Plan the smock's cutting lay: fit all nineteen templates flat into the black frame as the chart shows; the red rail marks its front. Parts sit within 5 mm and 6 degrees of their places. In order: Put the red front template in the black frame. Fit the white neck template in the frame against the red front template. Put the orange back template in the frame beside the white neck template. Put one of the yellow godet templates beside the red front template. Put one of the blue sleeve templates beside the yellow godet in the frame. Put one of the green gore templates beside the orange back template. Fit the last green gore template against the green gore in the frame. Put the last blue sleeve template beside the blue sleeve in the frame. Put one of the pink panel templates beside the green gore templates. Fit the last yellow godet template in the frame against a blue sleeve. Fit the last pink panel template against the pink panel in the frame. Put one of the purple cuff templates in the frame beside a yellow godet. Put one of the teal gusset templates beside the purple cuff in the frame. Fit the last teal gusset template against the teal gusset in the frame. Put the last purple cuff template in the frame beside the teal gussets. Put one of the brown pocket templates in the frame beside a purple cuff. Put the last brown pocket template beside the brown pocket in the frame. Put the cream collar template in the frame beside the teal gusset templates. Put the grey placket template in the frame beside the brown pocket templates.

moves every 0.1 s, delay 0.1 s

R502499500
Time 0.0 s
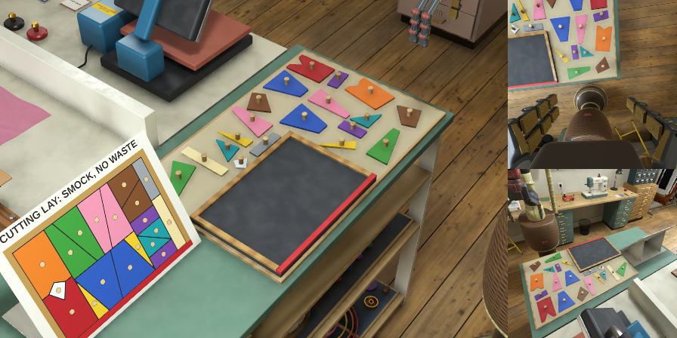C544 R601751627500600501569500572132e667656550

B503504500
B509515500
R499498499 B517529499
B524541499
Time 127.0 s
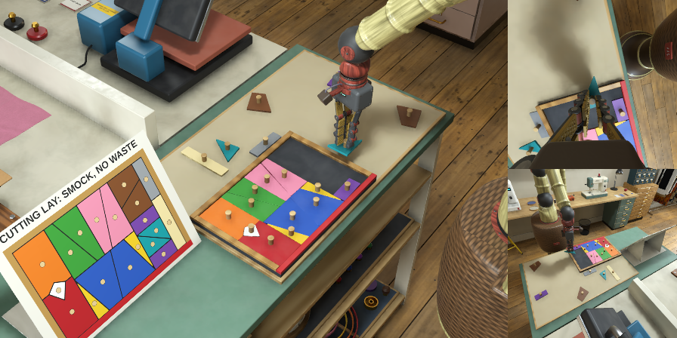C544 R550811599500600502558502419012e612670556

R482504454
R487508465
R492511478
R497508490
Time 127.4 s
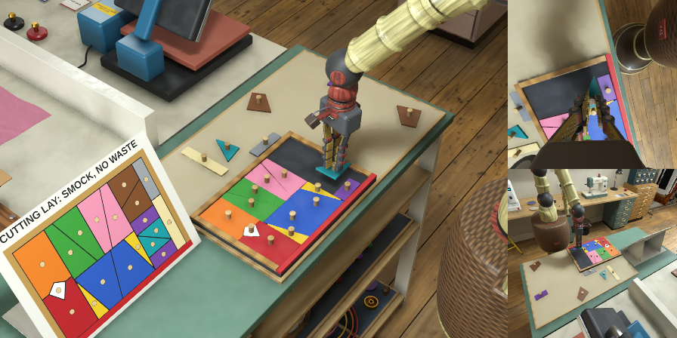C544 R543813583499600501558502419012e609670549

R500503497499501500500
hold
R502498500
hold
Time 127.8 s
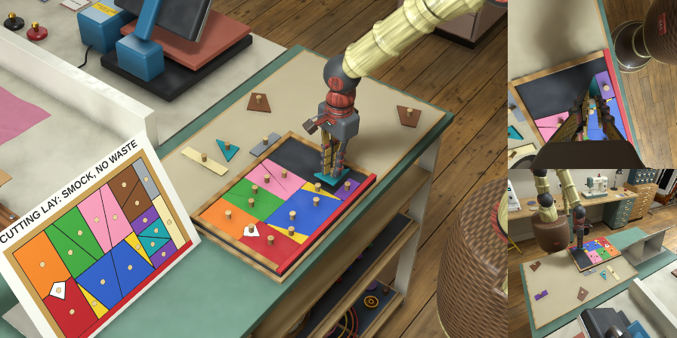C544 R542815581499600500558501418012e607671549

hold
R501506499500500501500
R500512499
R501515499
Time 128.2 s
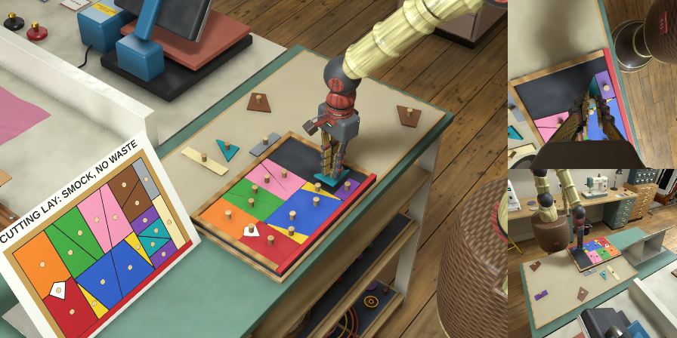C544 R542817581499600500558501418012e607671549

R500511500
R502507499
R502503499
R502501499
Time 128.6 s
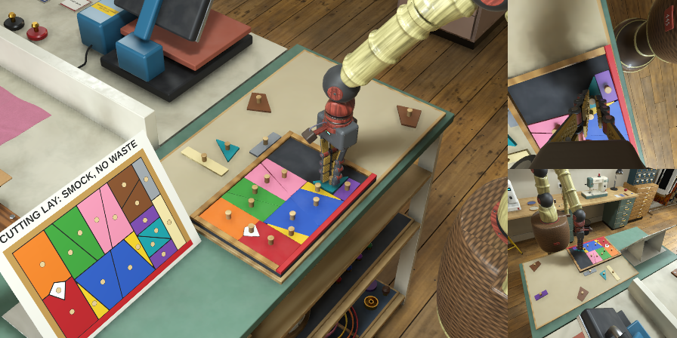C544 R541822581499600500558501418012e604673551

R503501499
R502501499
hold
R501500500
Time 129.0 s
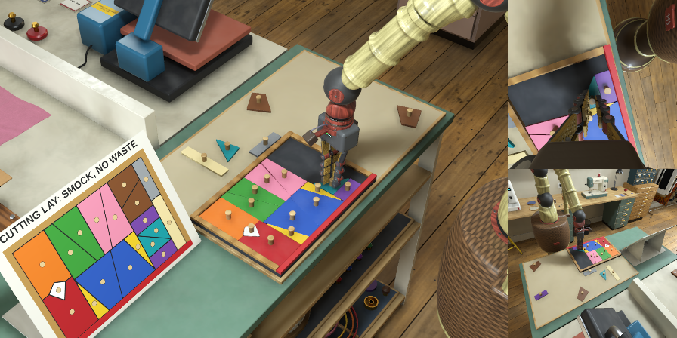C544 R542823580499600500558501418012e603674551

hold
hold
R502499500500499500513
hold
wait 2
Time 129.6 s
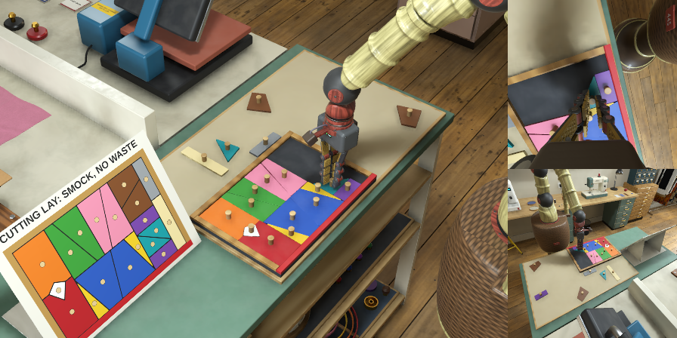C544 R542823580499600500558501419012e603674551

hold
hold
hold
hold
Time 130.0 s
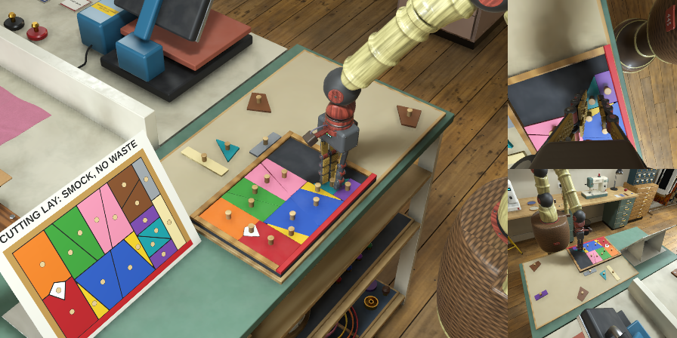C544 R542823580499600500558501419025e603674551

R499491501
R497479502
R486474508500501501500
R470479517500502500500
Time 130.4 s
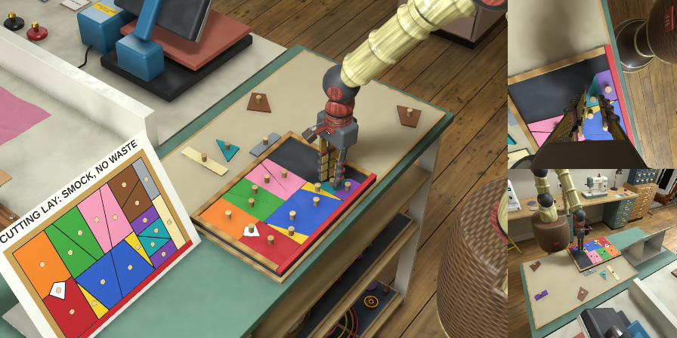C544 R541820581499600500558501419025e605673550

R457488525500503500500
R450495528500503500500
R450498528500504500500
R451498527500504500500
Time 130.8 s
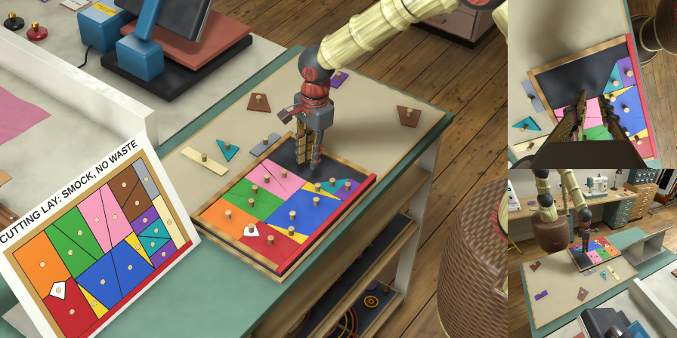C544 R525814590499600500555501417025e596676555

R452497527500504501500
R452497527501504501500
R451498527501504501500
R451499527501504501500
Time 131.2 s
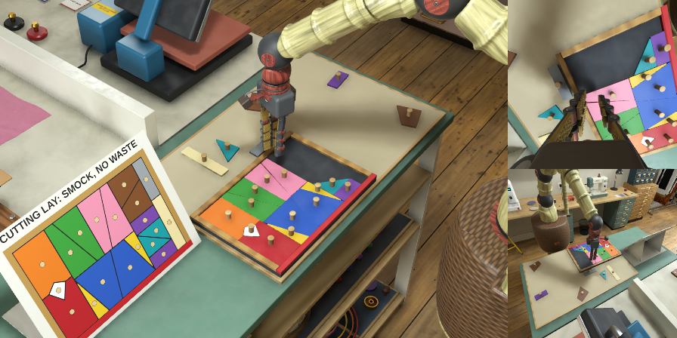C544 R505814602500600500550500414025e582686562

R452501527501504501500
R455504525501504501500
R464509520500504501500
R477513514
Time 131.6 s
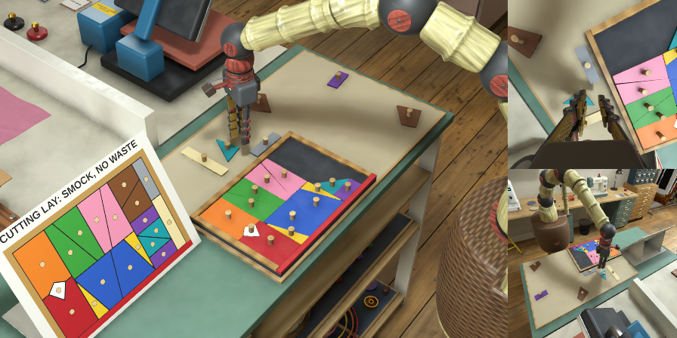C544 R484815613501600500545500411025e569700569

R489511508
R497505503501501502500
hold
hold
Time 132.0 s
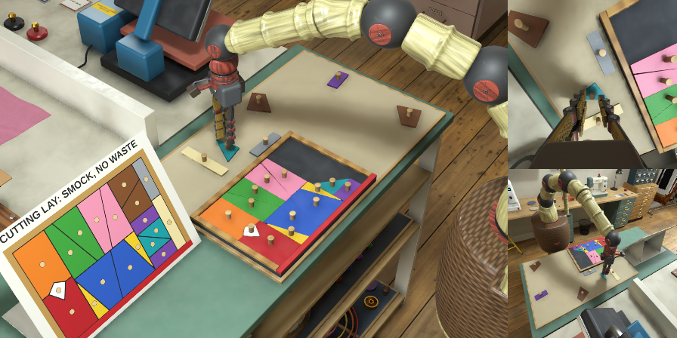C544 R477820618500600500543500410025e564708573

hold
R501506500
R501512500
R502514500
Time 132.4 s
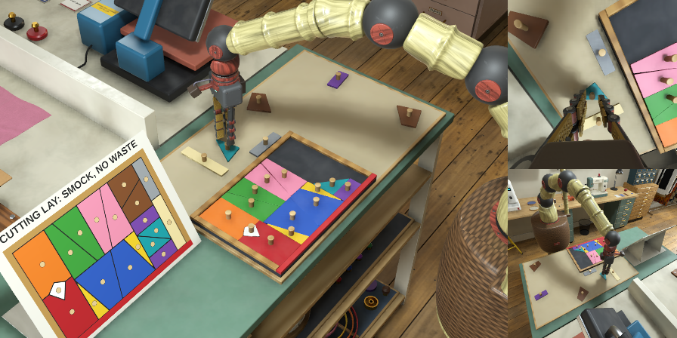C544 R477820618499600501543501410025e564709573

R502510500
hold
R502500499
hold
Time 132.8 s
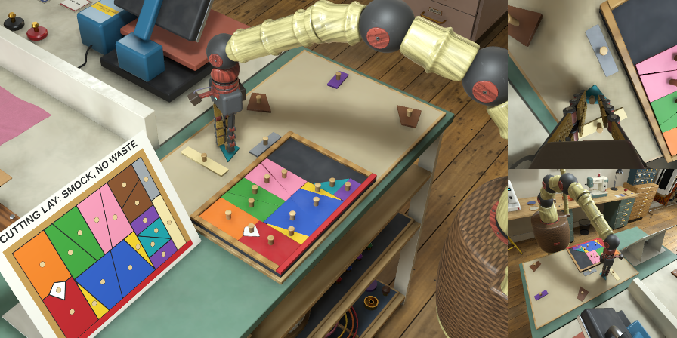C544 R477826618500600501543501410025e563711573

R502498500500500500475
hold
hold
hold
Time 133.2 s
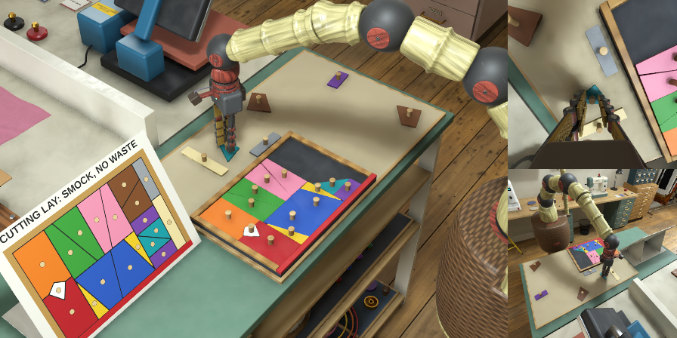C544 R477825618499600501543501410024e563711573

hold
hold
hold
hold
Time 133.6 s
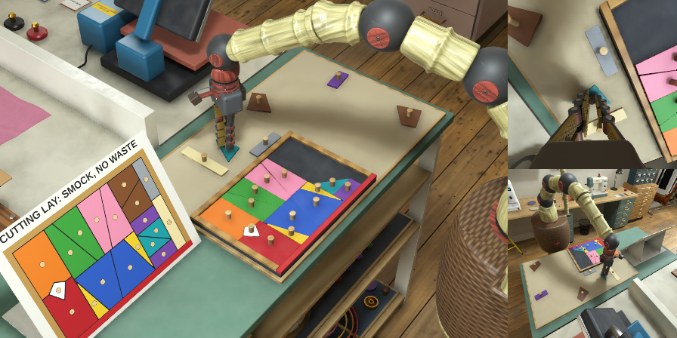C544 R478825618499600501543501410012e563711573

hold
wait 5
R502484500
R505470499500499500500
R516460494500495501500
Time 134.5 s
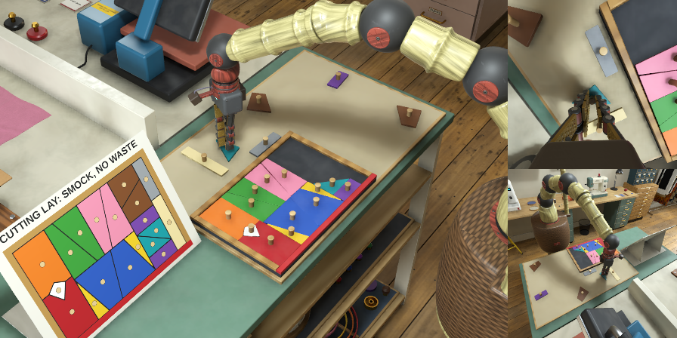C544 R478824618500600501543501410012e563710573

R532465487500490500500
R544475482500481500500
R551488480500473499500
R554497479500468499500
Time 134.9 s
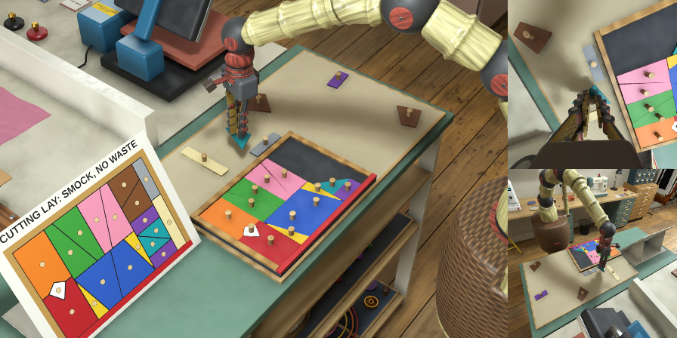C544 R488811613498600501555502417012e573695568

R554499479499466499500
R555499478499466499500
R555499478500466498500
R555498478500466499500
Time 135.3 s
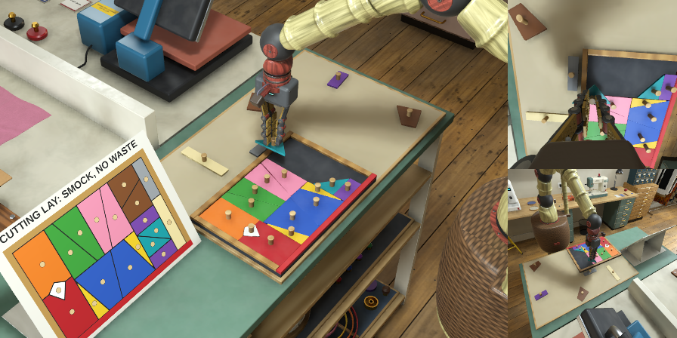C544 R510811603498600501587502451012e588682562

R554498478500466499500
R552501479499466499500
R547504481500468499500
R535509486500476499500
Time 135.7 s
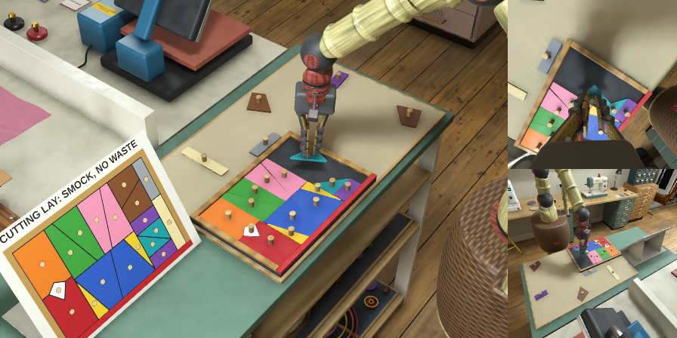C544 R531811594498600501600502497012e602673555

R523511491500484499500
R511507497499492499500
hold
hold
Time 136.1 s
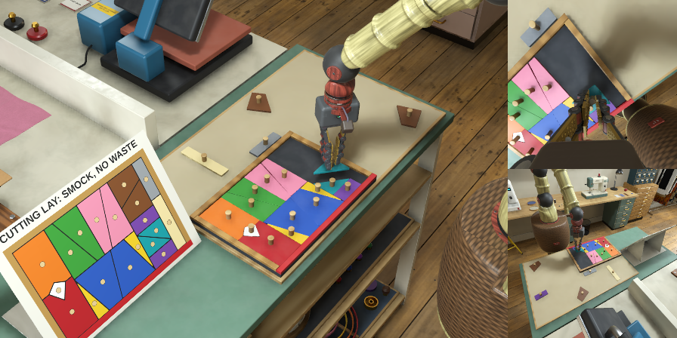C544 R542815589499600500597501523012e606672553

R502498499
hold
hold
R501506500501500500500
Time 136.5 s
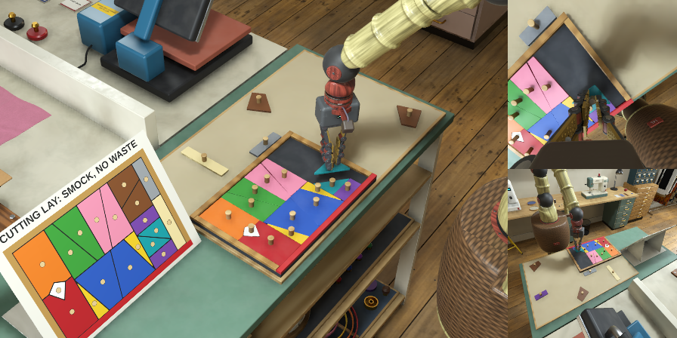C544 R542815589499600500597501523012e607672553

R501513500501501499500
R501515499
R501511500
R502507500
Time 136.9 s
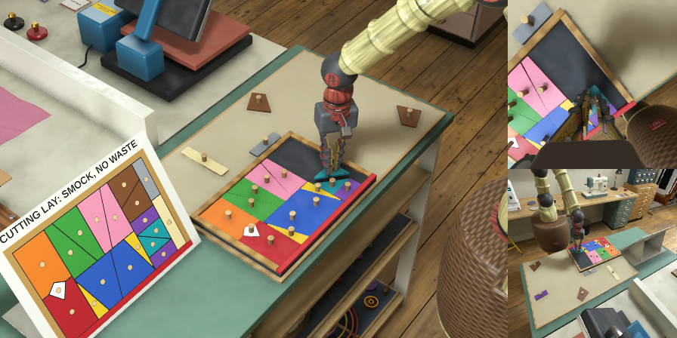C544 R541819589500600501597500522012e604674554

R502504500
R502501499
hold
R501500499
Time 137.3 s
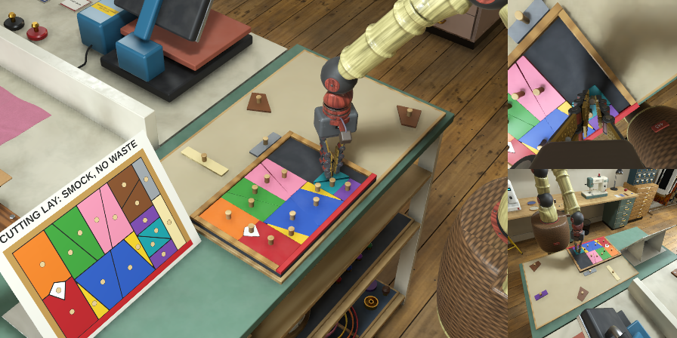C544 R542822589500600501597500522012e602675554

R501501499
hold
hold
hold
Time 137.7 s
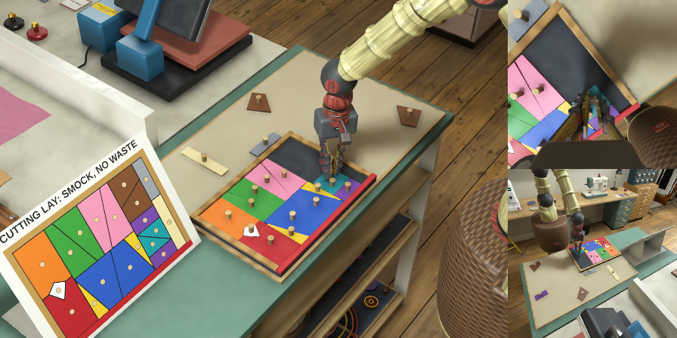C544 R542823588500600501597500522012e602675555

hold
R502499500500500500513
hold
hold
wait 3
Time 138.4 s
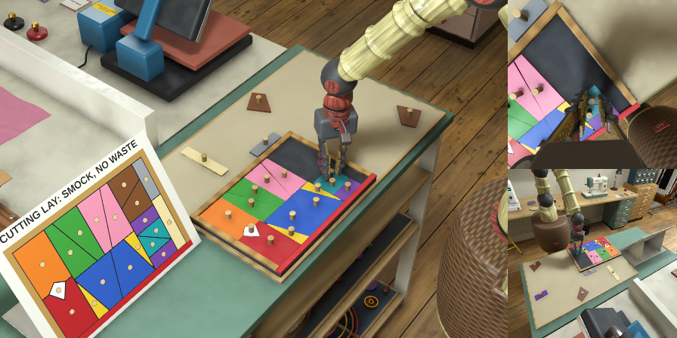C544 R542823588500600501597500522025e602675555

R501492502
R501480504
R503474515500499501500
R505478532500498501500
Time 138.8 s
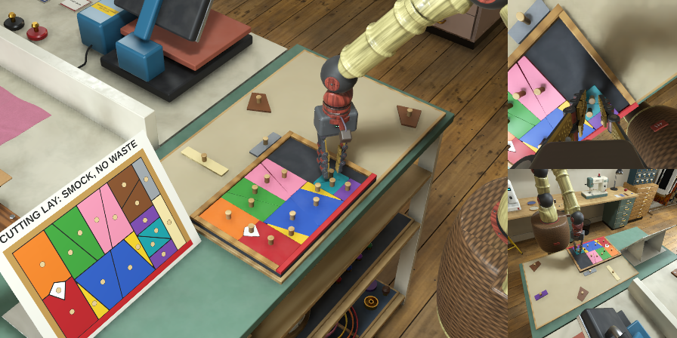C544 R542820589500600501597500522025e604674554

R506487547500497500500
R506494554500496499500
R507498555500495499500
R507499555500495500500
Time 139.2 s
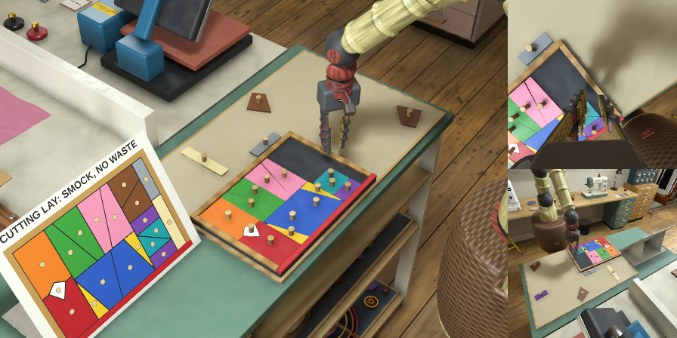C544 R544814606500600500596500526025e606674560

R507499554501494500500
R507498554501494500500
R507498554501494500500
R507499555501494500500
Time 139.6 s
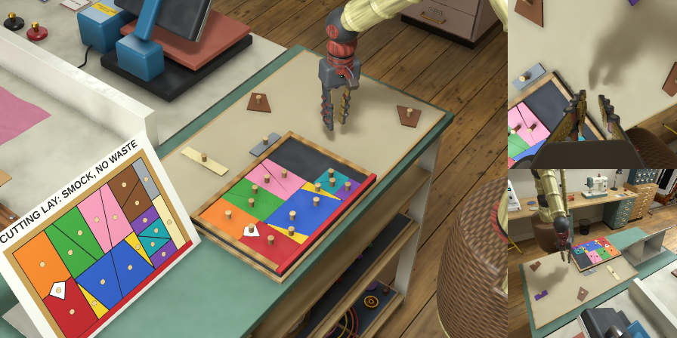C544 R547814628500600500594500534025e604678572

R507499555501494500500
R507498555501494500500
R507499554501494500500
R507499554501494501500
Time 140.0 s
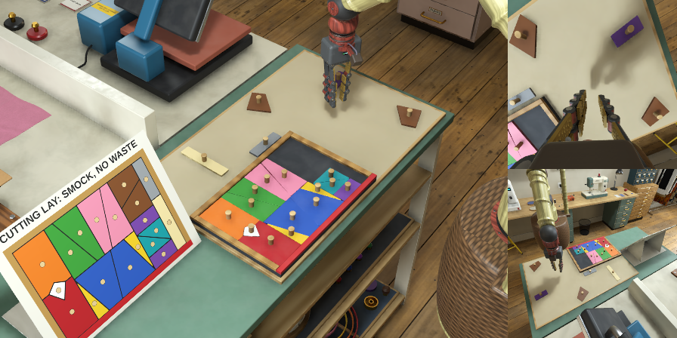C544 R550814651500600499591500542025e603684584

R507499553501494501500
R507498554501494500500
R506501551501495500500
R505505548501495500500
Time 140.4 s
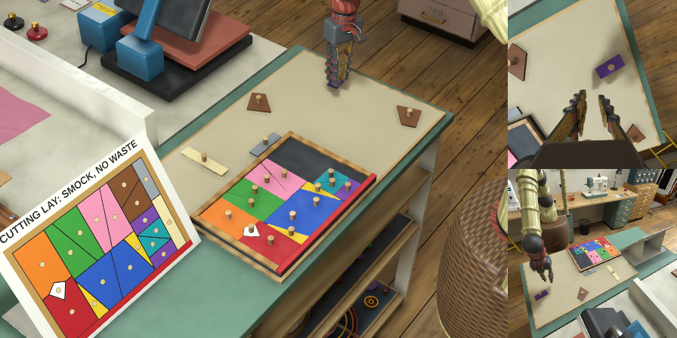C544 R553814673500600499587501550025e603693597

R505510538502496500500
R503513525
R502511511501499500500
R500505502
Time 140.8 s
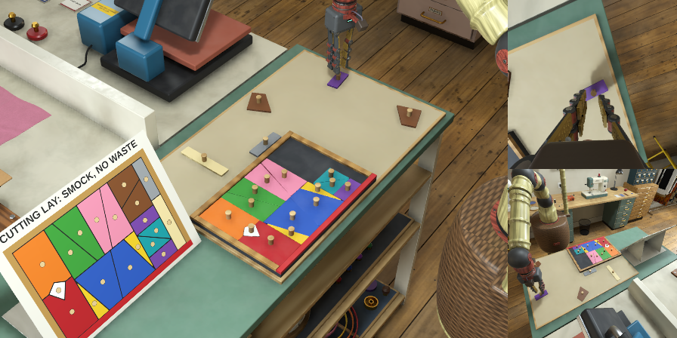C544 R555818690500600500584500554025e602703607

R500499499
R500498498
hold
hold
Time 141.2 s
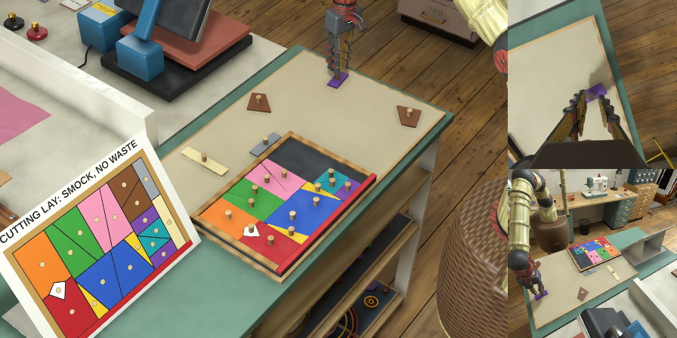C544 R556819691500600500584500555025e602705609

hold
R499499498
R499499497
hold
hold
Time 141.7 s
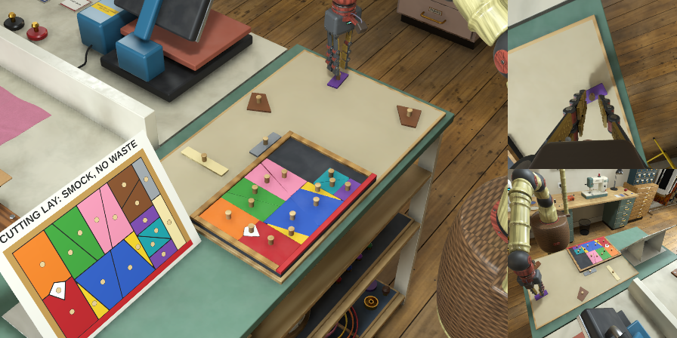C544 R555820691500600500584500555025e602705608

hold
R501505499
R501512498
R501514498
R500510498501500501500
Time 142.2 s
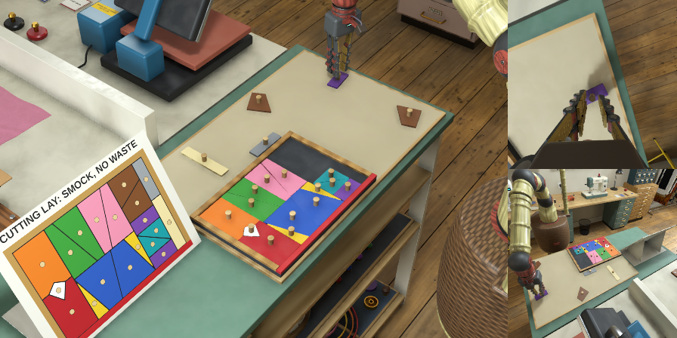C544 R555823691500600500584500555025e601706609

hold
hold
hold
R500499499500500500475
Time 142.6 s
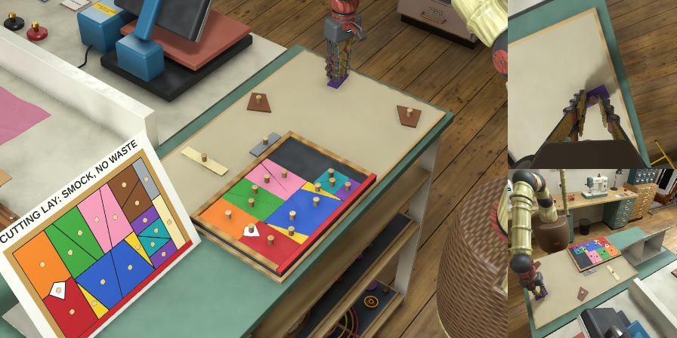C544 R555826691499600501584500555025e601707609

R500499499
hold
hold
hold
